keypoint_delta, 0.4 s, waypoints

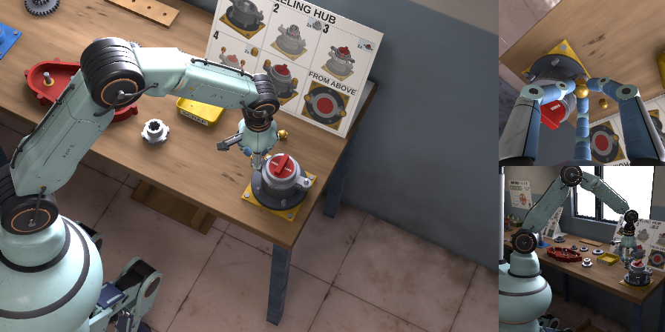R 32 1720 949, -1 100 0, 1 0 100, 20, tips 0 -19 146, 17 7 146, -14 10 145. Base. Camera 1834, 1 88 47, 100 -1 0

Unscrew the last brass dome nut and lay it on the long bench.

R499497499473499507528499497t500499500i502503500m497502500 B500500500
